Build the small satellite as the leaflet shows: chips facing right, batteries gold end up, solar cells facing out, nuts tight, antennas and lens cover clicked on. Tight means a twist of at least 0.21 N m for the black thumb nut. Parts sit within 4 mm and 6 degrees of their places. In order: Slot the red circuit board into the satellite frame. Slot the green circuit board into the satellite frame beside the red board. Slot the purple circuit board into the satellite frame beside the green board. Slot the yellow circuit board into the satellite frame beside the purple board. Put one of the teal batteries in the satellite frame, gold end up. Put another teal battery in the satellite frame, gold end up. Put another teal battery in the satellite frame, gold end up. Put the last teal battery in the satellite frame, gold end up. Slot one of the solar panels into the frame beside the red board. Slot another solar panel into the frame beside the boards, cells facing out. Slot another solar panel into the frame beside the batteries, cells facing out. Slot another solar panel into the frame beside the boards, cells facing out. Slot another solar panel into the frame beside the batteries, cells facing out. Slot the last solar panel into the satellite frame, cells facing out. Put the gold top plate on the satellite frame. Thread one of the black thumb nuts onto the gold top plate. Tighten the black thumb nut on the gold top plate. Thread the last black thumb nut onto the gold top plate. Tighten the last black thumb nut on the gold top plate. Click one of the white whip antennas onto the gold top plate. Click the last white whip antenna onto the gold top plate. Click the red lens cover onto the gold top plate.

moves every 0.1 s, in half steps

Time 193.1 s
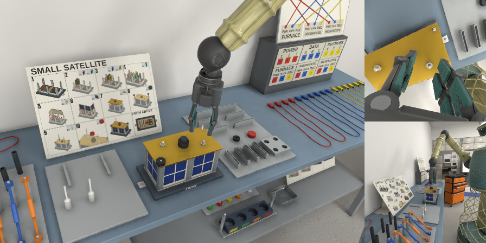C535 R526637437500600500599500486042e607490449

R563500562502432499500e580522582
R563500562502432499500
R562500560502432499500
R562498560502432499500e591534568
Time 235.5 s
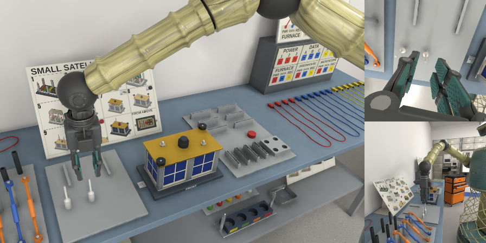C535 R447649396500600500593500537032e551534419

hold
hold
R500520500
R503538501
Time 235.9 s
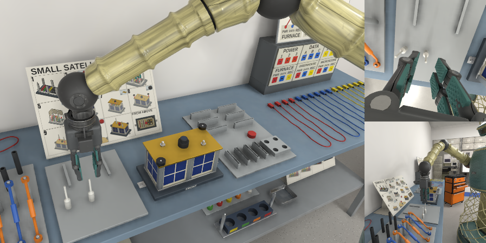C535 R447650396500600500593500537032e550535419

R502548499
R500548500
R502550499e489534505
R501548502
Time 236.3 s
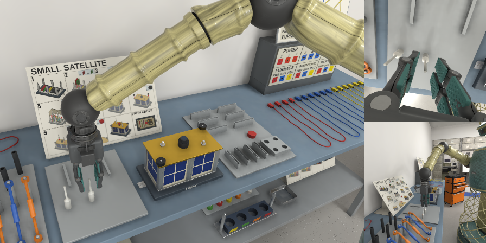C535 R447661396500600500593500537032e548542419

R501548502
R502548499
R502542499
R500532500
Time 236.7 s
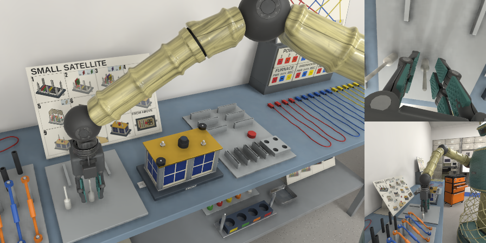C535 R448672396500600500593500537032e546548419

R499516503
hold
hold
R502498499500500500468
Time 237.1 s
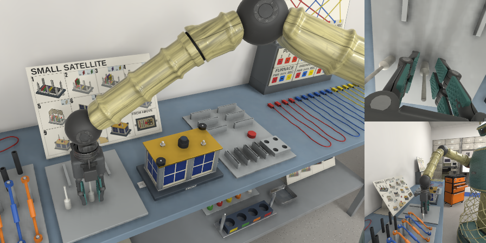C535 R448674396500600500593500537032e545549419

hold
hold
hold
hold
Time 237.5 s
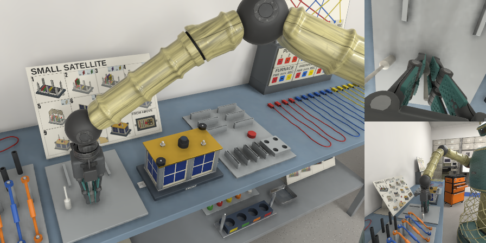C535 R448674396500600500593500537011e545549419

hold
R500498500
R500482500
R500460500
R502444499e511468507
